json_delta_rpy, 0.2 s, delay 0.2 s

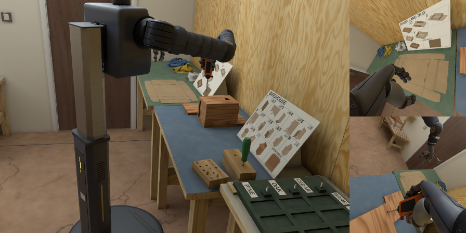R 622 17 315, 8 2 -100, -12 99 1, 33, tips -4 19 122, 21 64 124, 6 71 124, -12 77 121, -28 68 109. L 601 434 286, -6 0 -100, -96 -27 6, 40, tips 15 -19 124, 24 -74 125, 7 -75 126, -10 -40 66, -22 -39 59. Base. Camera -650 -1113 723, 63 68 -39, 75 -66 6

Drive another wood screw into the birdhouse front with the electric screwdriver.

{"right": {"position": {"x": -0.4, "y": 0.2, "z": -5.9}, "grip": 0.19, "middle": {"middle_x": 0.4, "middle_y": 0.6, "middle_z": 1.2}}}
